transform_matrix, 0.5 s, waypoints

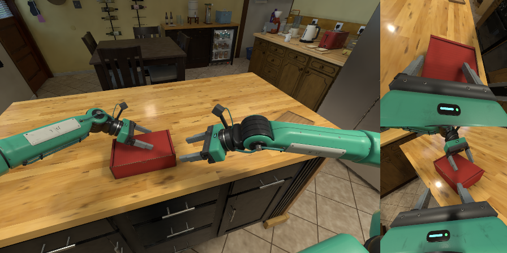R 485 -126 179, 44 75 -50, 86 -50 2, 68. L 678 -14 81, -11 -82 -56, -99 4 14, 101. Base. Head -17 39. Camera 136 -27 564, 74 -23 -63, -30 -96 0
right matrix: 0.237 0.864 0.443 0.485 0.438 -0.503 0.745 -0.126 0.867 0.018 -0.498 0.179; gripper: 0.068
left matrix: 0.087 -0.990 -0.114 0.678 -0.571 0.044 -0.820 -0.014 0.816 0.136 -0.561 0.081; gripper: 0.101
base: 0.000 0.000 0.000
head: -0.300 0.679

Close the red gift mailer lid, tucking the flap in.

right matrix: 0.238 0.866 0.441 0.486 0.439 -0.500 0.746 -0.136 0.867 0.016 -0.499 0.184
left matrix: 0.134 -0.980 -0.145 0.691 -0.578 0.042 -0.815 0.046 0.805 0.193 -0.561 0.143
head: -0.303 0.678
